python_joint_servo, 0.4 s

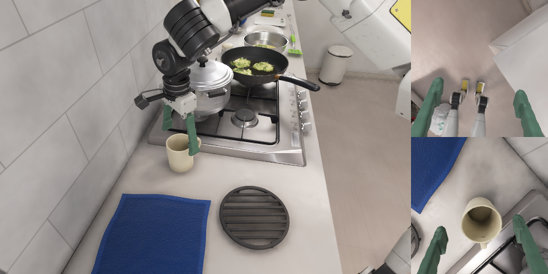R joints -5 134 9 78 -58 38 101, 566 -658 978, 1 -3 -100, 13 -99 3, 116. L joints 163 -2 -111 94 -64 38 -172, 512 -17 1036, 0 0 -100, 0 -100 0, 124. Torso joints 347. Camera 791 -181 1456, -40 -62 -67, -84 55 0
right.servo_j([-0.094, 2.338, 0.150, 1.355, -1.009, 0.666, 1.771])
right.gripper.move(0.116)
left.servo_j([2.846, -0.038, -1.942, 1.642, -1.118, 0.659, -3.010])
left.gripper.move(0.124)
torso.move(0.347)

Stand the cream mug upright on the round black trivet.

right.servo_j([-0.160, 2.305, 0.169, 1.341, -0.965, 0.648, 1.778])
right.gripper.move(0.112)
left.servo_j([2.846, -0.037, -1.941, 1.644, -1.118, 0.659, -3.009])
